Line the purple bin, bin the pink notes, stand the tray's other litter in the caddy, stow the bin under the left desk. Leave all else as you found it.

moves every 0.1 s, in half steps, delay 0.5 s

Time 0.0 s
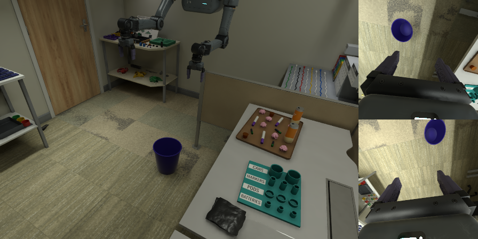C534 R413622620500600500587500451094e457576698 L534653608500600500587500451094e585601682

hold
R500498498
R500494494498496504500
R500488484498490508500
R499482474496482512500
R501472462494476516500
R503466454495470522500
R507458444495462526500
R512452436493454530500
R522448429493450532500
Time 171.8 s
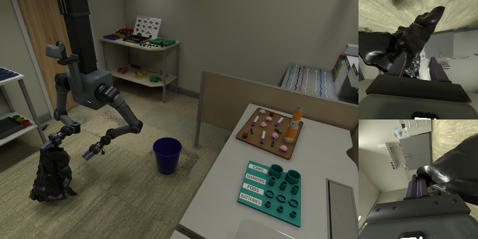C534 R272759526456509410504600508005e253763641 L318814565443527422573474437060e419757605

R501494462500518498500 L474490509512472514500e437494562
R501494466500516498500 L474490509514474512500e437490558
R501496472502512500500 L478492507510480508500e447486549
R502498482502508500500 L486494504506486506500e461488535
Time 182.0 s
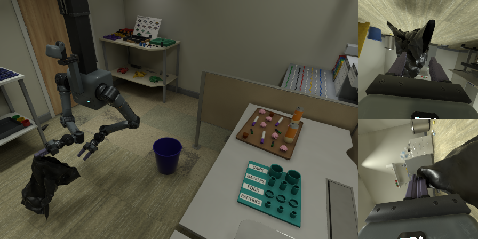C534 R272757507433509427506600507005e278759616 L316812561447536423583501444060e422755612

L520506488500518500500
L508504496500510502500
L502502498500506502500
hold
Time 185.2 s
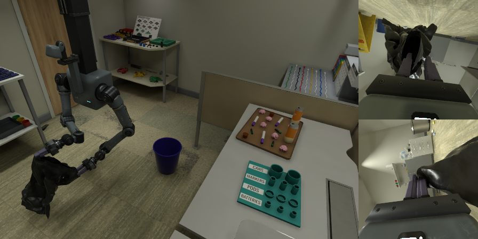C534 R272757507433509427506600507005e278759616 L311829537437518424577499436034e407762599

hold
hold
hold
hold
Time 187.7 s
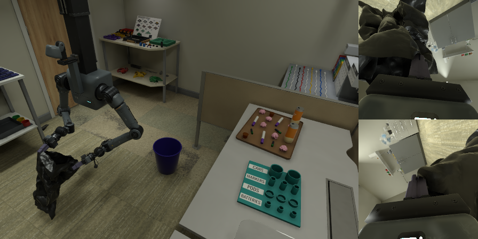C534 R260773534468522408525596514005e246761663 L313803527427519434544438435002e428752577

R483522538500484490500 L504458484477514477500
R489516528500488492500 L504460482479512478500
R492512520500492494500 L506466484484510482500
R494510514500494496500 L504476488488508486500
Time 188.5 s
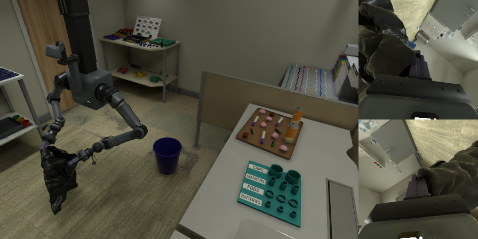C534 R252782550493525403535591522005e222741680 L315785520423525441506411455002e438739563

hold
hold
hold
hold
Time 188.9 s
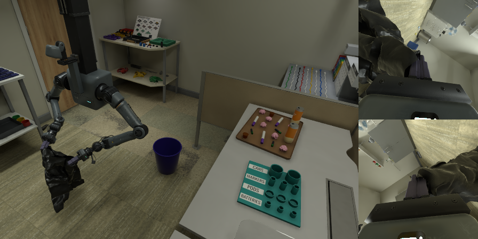C534 R252783552496526403535591523005e220739681 L315783519423526442501409458002e439737561

L500500502
L500500502
hold
hold
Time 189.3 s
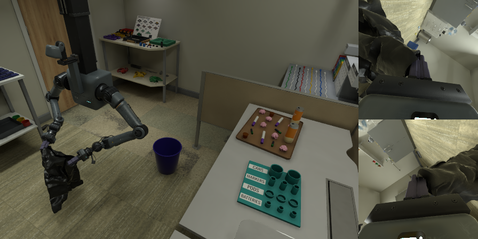C534 R252783552496525403535591522005e220739681 L315783519423526442501409458002e439737561

hold
hold
hold
hold
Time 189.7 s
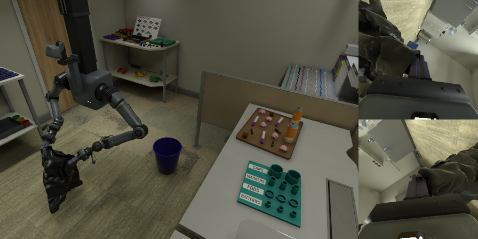C534 R252783552496525403535591523005e220739681 L315783519423526442501409458002e439737561

hold
hold
hold
hold
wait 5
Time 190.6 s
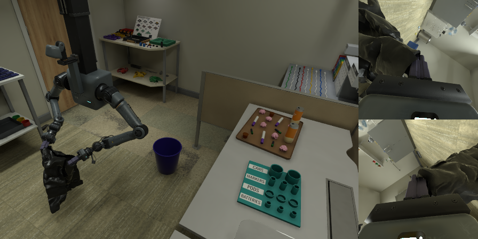C534 R252783552496525403535591523005e220739681 L315783519423526442501409458002e439737561

hold
hold
hold
hold
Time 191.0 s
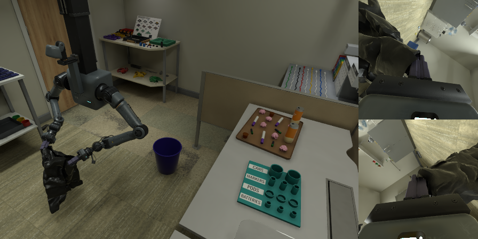C534 R252783552496525403535591523005e220739681 L315783519423526442501409458002e439737561

hold
hold
hold
hold
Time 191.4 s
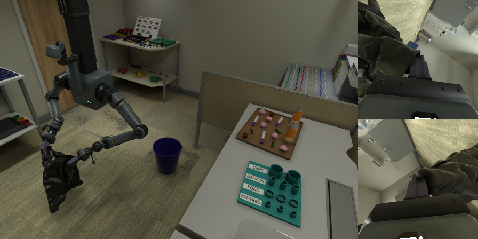C534 R252783552496525403535591523005e220739681 L315783519423526442501409458002e439737561

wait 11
B501500503
B502499508
B504498514
B505497519
B507496525
B508496531
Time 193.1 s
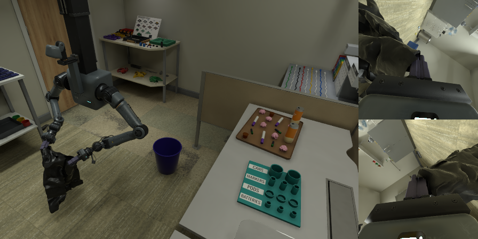C534 R252783552496525403535591523005e220739681 L315783519423526442501409458002e439737561

B510495537
B511494542
B513494547
B514494551
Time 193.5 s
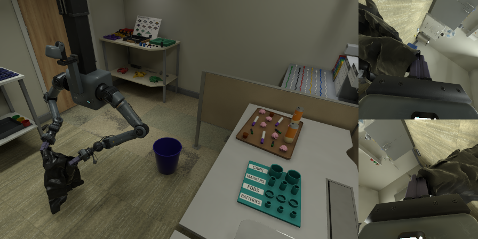C534 R254783547501525403534591524005e215739673 L319783517426526438503409458002e441737566

B515493556
B516492561
B518492565
B519491568
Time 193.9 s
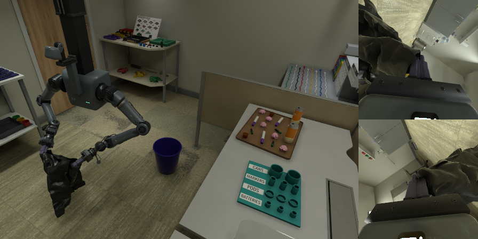C534 R260783535512525404531591528005e206739654 L328783513434526430508409459002e444737576

B519491571
B520491575
B521491577
B522490580
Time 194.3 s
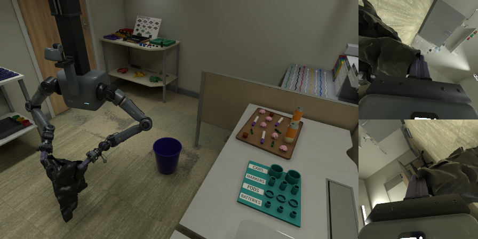C534 R272783519529525408525591533005e198739625 L343783510447526419515409461002e446737593

B522490581
B523490583
B523490584
B523489585
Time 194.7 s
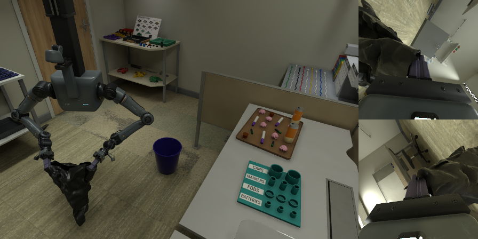C534 R291783502548525416517591538005e195739589 L362783508466526410524409465002e444737613

B523489585
B523490585
B523490583
B523490582
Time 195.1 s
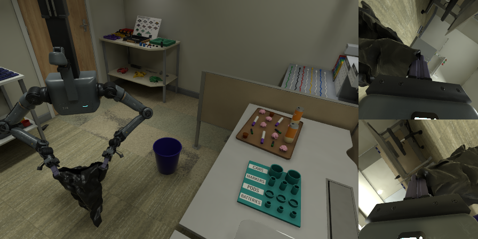C534 R316783488568525431507591541005e202739548 L383783512490526404532409472002e436737634

B522490581
B522490580
B521491578
B520491575
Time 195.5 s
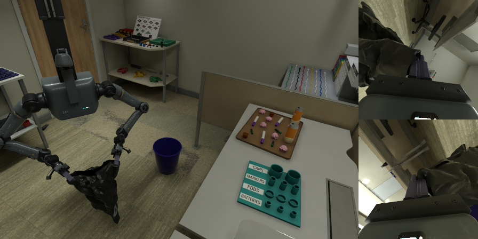C534 R341783482582525448498591541005e214739519 L401783520512526404537409480002e427737648

B519491571
B519491568
B518492564
B516492560
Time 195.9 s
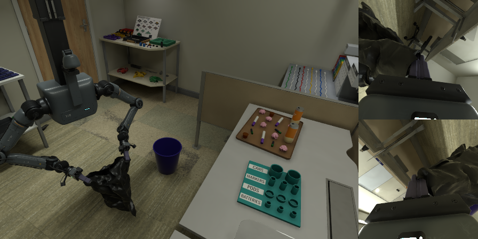C534 R373783481593525473487591539005e244739479 L420783535538526411541409491002e407737667

B515493556
B514493552
B513494547
B511495542
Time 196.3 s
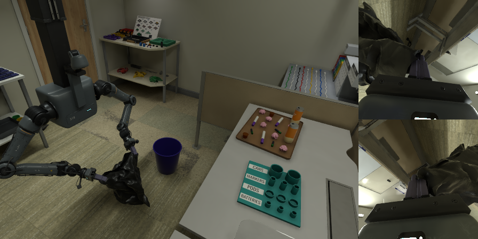C534 R397783488596525493478591535005e270739457 L431783550556526421542409500002e391737676

B510495536
B508496531
B507497525
B505497519
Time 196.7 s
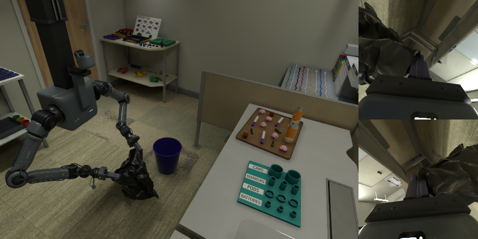C534 R414783496596525510473591531005e294739445 L438783563569526432541409507002e377737680

B503498513
B502499508
hold
hold
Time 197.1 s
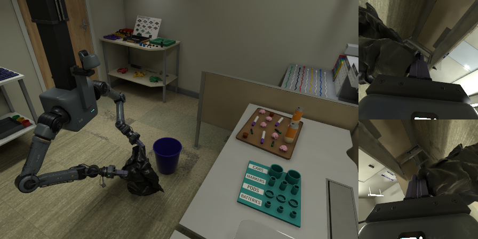C534 R424783502595525519470591529005e306739441 L441783571575526439540409511002e370737682

hold
hold
hold
hold
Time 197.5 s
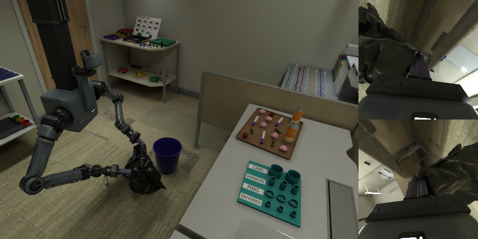C534 R428783505594525523469591527005e313739438 L441783575578526442540409513002e366737682

hold
hold
hold
hold
hold
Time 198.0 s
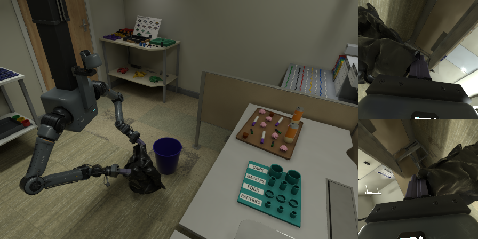C534 R428783505594525523469591527005e313739438 L441783575578526442540409513002e367737682

hold
hold
hold
hold
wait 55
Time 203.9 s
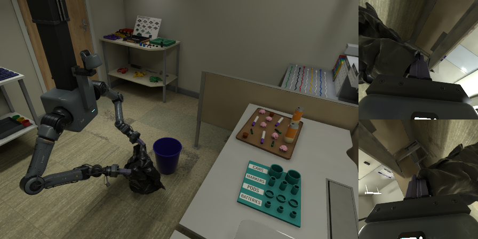C534 R428783505594525523469591527005e313739438 L441783575578526442540409513002e367737682

hold
hold
hold
hold
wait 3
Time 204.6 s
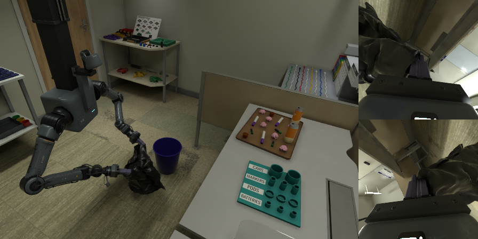C534 R428783505594525523469591527005e313739438 L441783575578526442540409513002e367737682

hold
hold
hold
hold
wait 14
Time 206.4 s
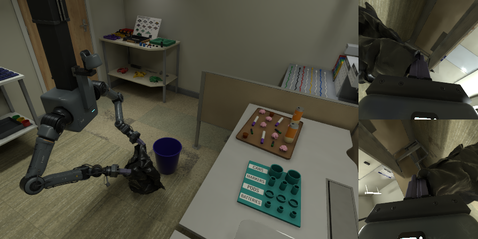C534 R428783505594525523469591527005e313739438 L441783575578526442540409513002e367737682

hold
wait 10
R498504500490488502500 L500504502510512498500
R496508498480476502500 L498506504520522496500
R498508496476472503500 L500508506524528493500
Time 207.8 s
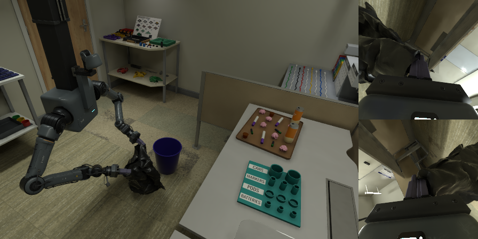C534 R428783505594525523469591527005e313739438 L441783575578526442540409513002e367737682

R498508496476474505500 L500508506524528493500
R496508496476474505500 L498508506524528495500
R494510496474472505500 L496510506524528495500
R494510496474472505500 L496510508524528495500
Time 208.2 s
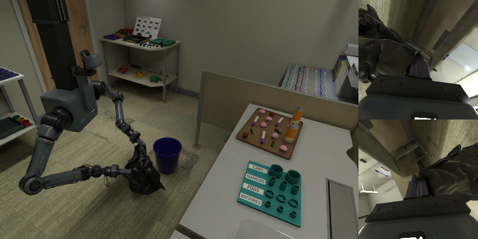C534 R427784505591528529466592518005e314736435 L441784576573529438539408503002e369734685

R494510494476472505500 L496510508524528495500
R494510494476472505500 L498510508524528493500
R494510494476472505500 L498510508524526493500
R494510494476474505500 L498510510524526495500
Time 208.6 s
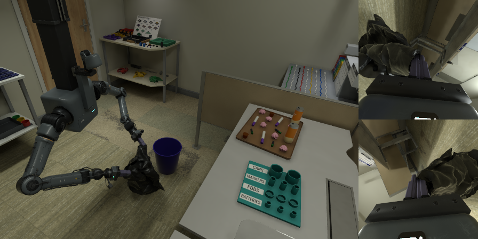C534 R426786504583538541462592493005e318728428 L441786577561538430533408479002e374725689

R494510492476474505500 L496510510524528495500
R494510492476472505500 L498510510524528493500
R494510492476474505500 L498508510524526493500
R496508494480480502500 L498506508520520496500
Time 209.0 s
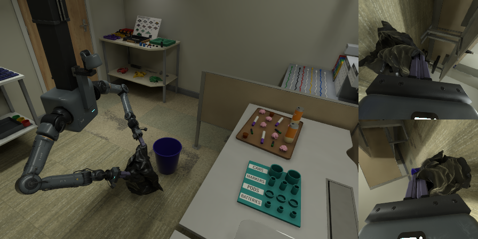C534 R425788503572549549463587468005e322721424 L440788579548548427522413457002e378719691

R496504496488486502500 L498504506514514498500
R496502498494490502500 L498504502508508500500
R498502498496494500500 L498502500504504500500
R500500500498498500500
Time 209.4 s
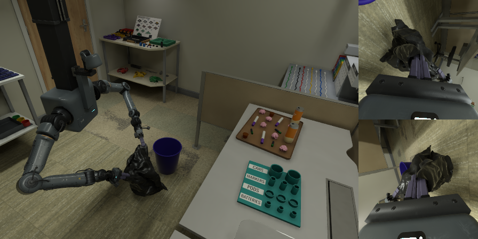C534 R424790501562559553468580448005e325719423 L440790581537558428509420440002e381716691

L500500500500502500500
hold
hold
hold
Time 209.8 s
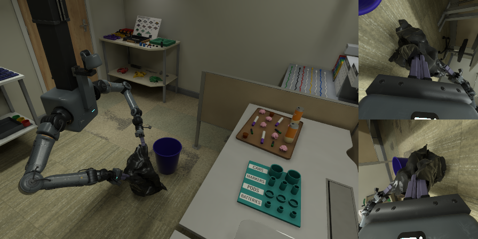C534 R423791500556564553473574438005e328717422 L439791582531564430502426433002e384715691

hold
hold
hold
hold
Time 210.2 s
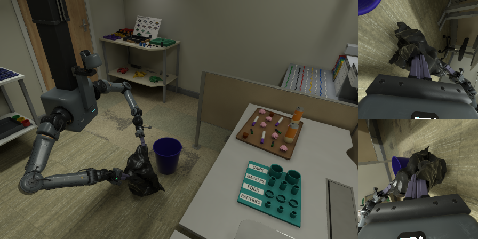C534 R423791500555564553473574438005e328717422 L439791582530564430501426433002e384715691

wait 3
R526496495510512502500 L528494495492488506500
R554490489520524504500 L554488489482476510500
R568486486524526505500 L566486486478474513500
R568486486526526505500 L568486486478474515500
R564488486526528503500 L566488488478472515500
R562488489524528503500 L562488489478472513500
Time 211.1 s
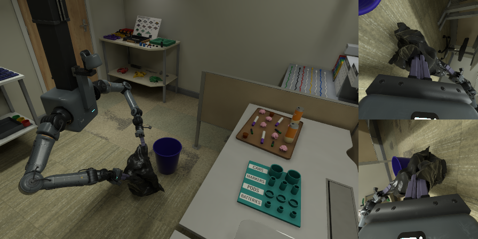C534 R423791500555564553473574438005e328717422 L439791582531564430501426433002e384715691

R560488489524528505500 L560490489478472513500
R562488487526526505500 L562488491478472515500
R564488484526526503500 L564488490478474515500
R566488484524528503500 L566486488478474513500e517522474
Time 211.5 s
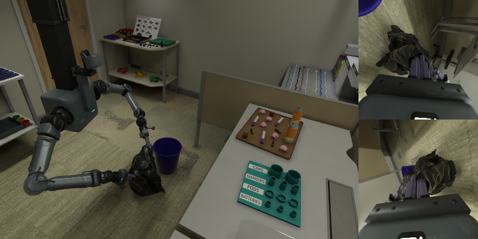C534 R436788498563557553460582458005e331722424 L452788579538557427520418446002e386719688

R564488486524528505500 L564488488480472514500
R562488487524526505500 L564490490480472514500
R560490485524526505500 L562490491478474513500
R562490483524528505500 L562488491478474513500
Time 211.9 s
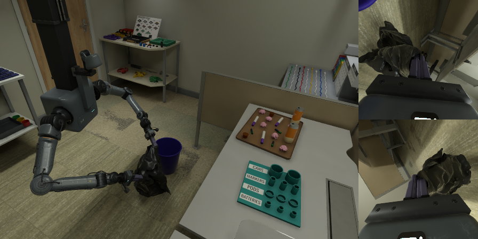C534 R451786495573549549451586487005e336730430 L467786576549549427541414469002e389727681

R562490485526528505500 L564488490478472515500
R562488487526528503500 L564490490478472515500
R562488485524528503500 L564490492478472515500
R562490485524526505500 L562490493478472515500
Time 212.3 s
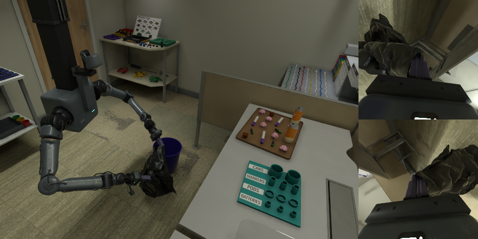C534 R465783491580543542448584514005e342736436 L482783574558543431554416492002e392732675

R562492485524526505500e541512533 L564488490480472512500
R558490485522526505500 L558490491482476512500
R534494489514516504500 L536494495488484508500
R510498498
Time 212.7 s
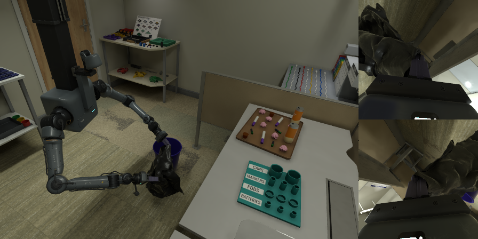C534 R479781488587539532451577540005e348742443 L496781572567539437561423518002e396738666

L496502502
hold
L498502500498500500500
hold
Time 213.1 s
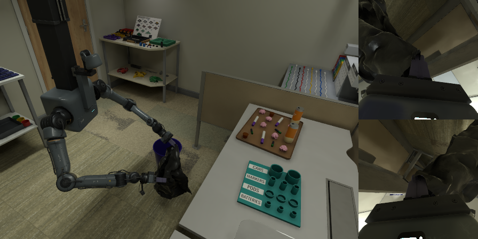C534 R492779485590537522457566562005e356744449 L509778570574537445563434540002e399741657

R504498498
R504498500
hold
hold
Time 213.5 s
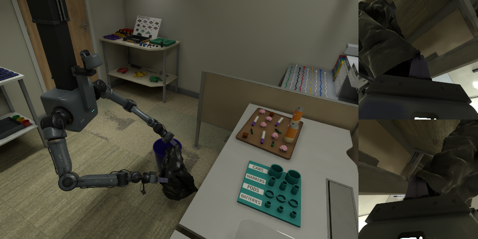C534 R491779485590538522458566562005e356744449 L508779570575537445563434541002e399741657

hold
hold
hold
hold
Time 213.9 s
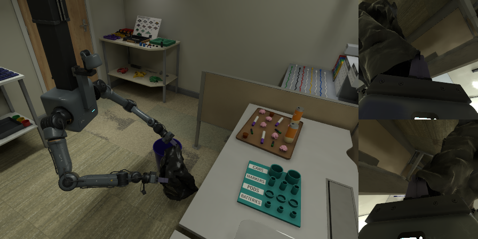C534 R492778485590537522458566562005e356744450 L509779570575537445563434542002e399741657

B502503500
B505509498
R502500502 B509517496
B513524494
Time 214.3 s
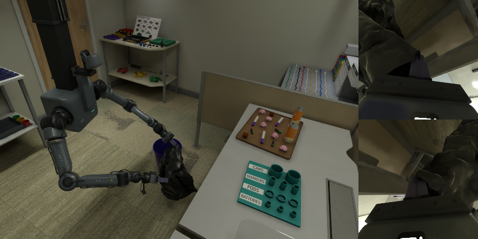C534 R492779485590537522458566562005e356744450 L509779570575537445563434542002e399741657

L508496510 B517531492
B520537490
B523543489
B526547488
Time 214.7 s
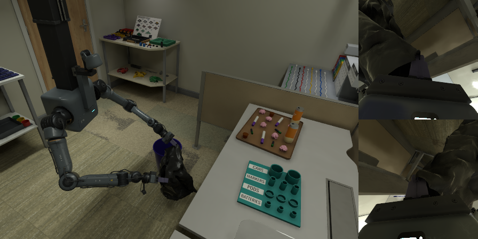C534 R493779485590538521458566562005e358744453 L510779570575537445563435542002e402741660

B528551487
B530555486
B532558485
B533560485
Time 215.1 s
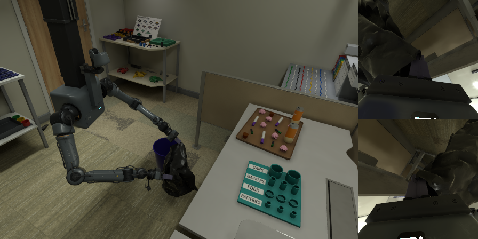C534 R502779494591537519460566563005e367744466 L521779579573537443564434540002e417741671

B534561485
B534561484
B533560484
B532559485
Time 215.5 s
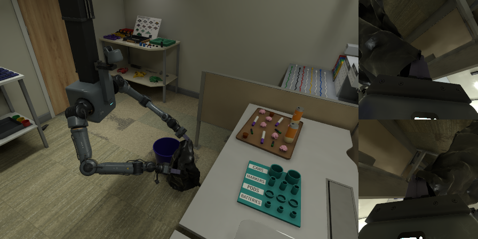C534 R516779507591538515462566565005e380744485 L539779591571537440566434537002e439741688

B531557486
B530554486
B528550487
B525546488
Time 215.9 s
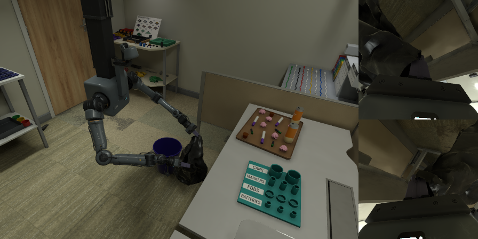C534 R534779522592537511465566567005e396744506 L560779605568537437567434534002e465741706

B522540490
B519534491
B515528493
B511521495
